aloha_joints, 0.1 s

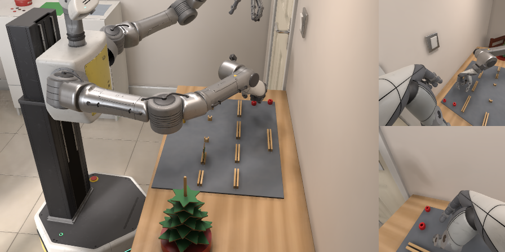R joints 86 34 -69 71 -95 49 -118, 712 112 92, -16 57 -81, 99 13 -11, 17, tips 15 28 134, 17 74 135, 7 47 80, -11 43 71. L joints 77 66 -18 81 106 -100 20, 639 333 349, -22 -37 -90, -86 52 0, 104, tips 9 10 133, 25 -112 135, 6 -113 135, -11 -113 131. Torso joints 531. Base. Camera 749 -1334 893, -16 82 -55, 98 19 -1
[1.336, 1.157, -0.315, 1.420, 1.853, -1.743, 0.342, 1.00, 0.009, 0.010, 0.133, 0.025, -0.112, 0.135, 0.006, -0.113, 0.135, -0.011, -0.113, 0.131, 1.494, 0.597, -1.203, 1.244, -1.653, 0.847, -2.065, 0.16, 0.015, 0.028, 0.134, 0.017, 0.074, 0.135, 0.007, 0.047, 0.080, -0.011, 0.043, 0.071, 0.531, 0.000, 0.000, 0.000]

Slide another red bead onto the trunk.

[1.337, 1.156, -0.315, 1.421, 1.853, -1.743, 0.344, 1.00, 0.009, 0.010, 0.133, 0.025, -0.112, 0.135, 0.007, -0.113, 0.135, -0.011, -0.113, 0.131, 1.514, 0.480, -1.235, 1.120, -1.710, 0.801, -2.171, 0.16, 0.015, 0.028, 0.134, 0.017, 0.074, 0.135, 0.007, 0.047, 0.080, -0.011, 0.044, 0.071, 0.531, 0.000, 0.000, 0.000]
